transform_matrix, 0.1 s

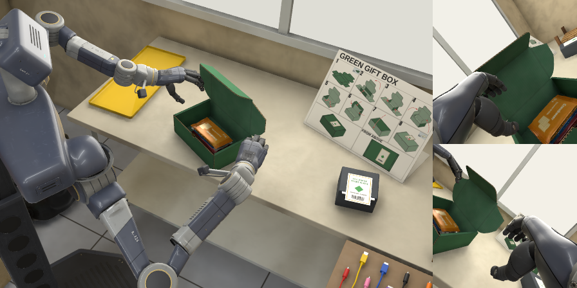R 543 -275 192, 48 33 -81, 67 47 58, 68, tips 15 5 124, 21 88 125, 4 88 125, -13 89 121, -28 89 109. L 577 80 185, 51 -27 -81, -74 33 -58, 67, tips 15 -6 125, 21 -88 125, 4 -88 125, -12 -89 122, -27 -88 109. Base. Camera -157 -1022 1263, 43 56 -71, 80 -60 2
right matrix: -0.572 0.668 0.476 0.543 0.820 0.465 0.333 -0.275 0.001 0.581 -0.814 0.192; gripper: 0.068; thumb: 0.015 0.005 0.124; index: 0.021 0.088 0.125; middle: 0.004 0.088 0.125; ring: -0.013 0.089 0.121; little: -0.028 0.089 0.109
left matrix: -0.432 -0.744 0.510 0.577 -0.901 0.335 -0.275 0.080 0.033 -0.579 -0.815 0.185; gripper: 0.067; thumb: 0.015 -0.006 0.125; index: 0.021 -0.088 0.125; middle: 0.004 -0.088 0.125; ring: -0.012 -0.089 0.122; little: -0.027 -0.088 0.109
base: 0.000 0.000 0.000

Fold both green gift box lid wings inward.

right matrix: -0.572 0.609 0.550 0.582 0.820 0.426 0.382 -0.247 -0.002 0.669 -0.743 0.198; ring: -0.013 0.088 0.121
left matrix: -0.489 -0.667 0.563 0.598 -0.872 0.354 -0.338 0.128 0.027 -0.656 -0.754 0.193; gripper: 0.068; thumb: 0.015 -0.005 0.125; little: -0.027 -0.090 0.109
